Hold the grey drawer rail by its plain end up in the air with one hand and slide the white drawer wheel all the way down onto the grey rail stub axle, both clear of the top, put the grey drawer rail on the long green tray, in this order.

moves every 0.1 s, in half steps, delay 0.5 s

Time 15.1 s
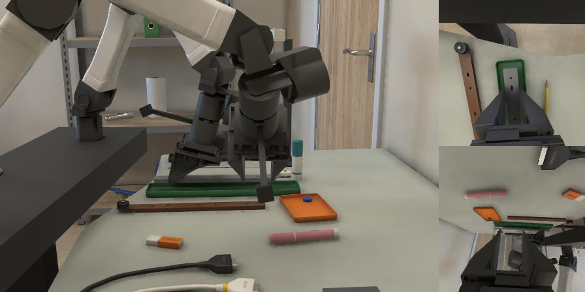C515 R511569451504573568400505501042 L466589519472596501498498600026

hold
hold
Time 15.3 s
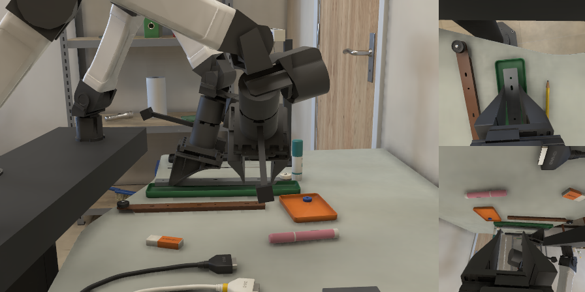C515 R511569451504573568400505501042 L467591519472596502498498600026

hold
hold
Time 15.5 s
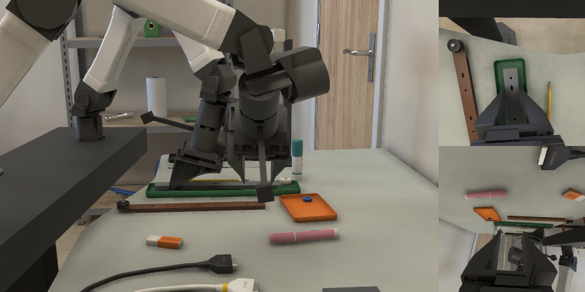C515 R511569451504573568400505501042 L466593519471596502498497600026

hold
L494488504504500502500
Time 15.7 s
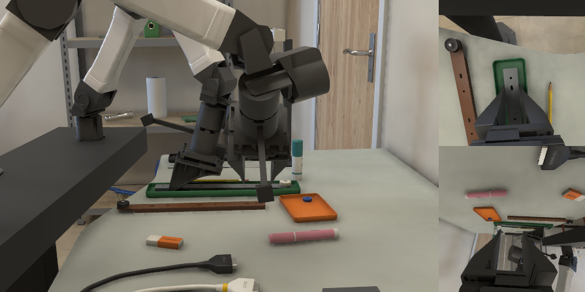C515 R511569451504573568400505501042 L466595519471596502498497600033

L486472506505500507500
L481454511
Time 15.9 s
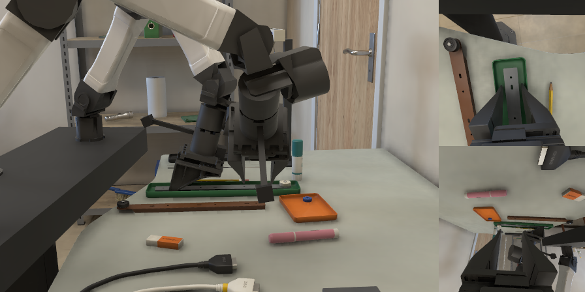C515 R511569451504573568400505501042 L467595519471596502498497600037

L477438515
L462424526504500506500
L447414534
L434410543504502506500
